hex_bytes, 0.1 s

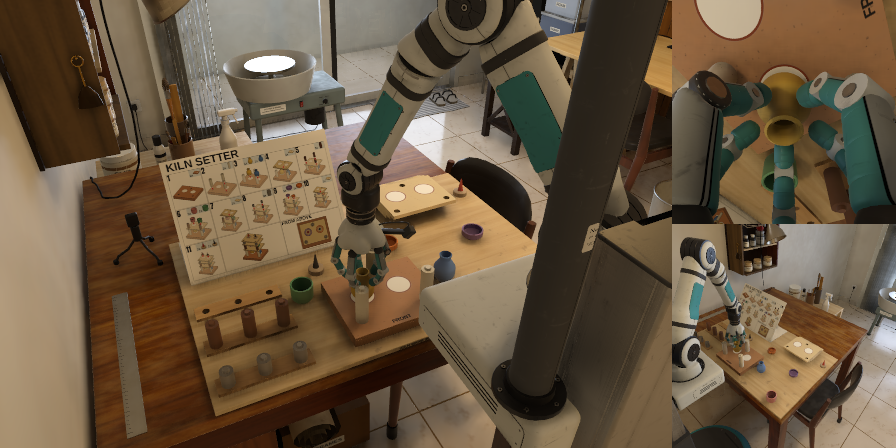R 31 758 897, 1 100 0, -88 1 -48, 43, tips 0 -29 147, 28 -9 146, 18 24 146, -17 24 147, -28 -9 147. Base. Camera 860, -2 57 82, 100 4 0

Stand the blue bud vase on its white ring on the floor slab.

8047D574B7FF7FF81CAEF800800800800800800800800800800800800800800800800800800
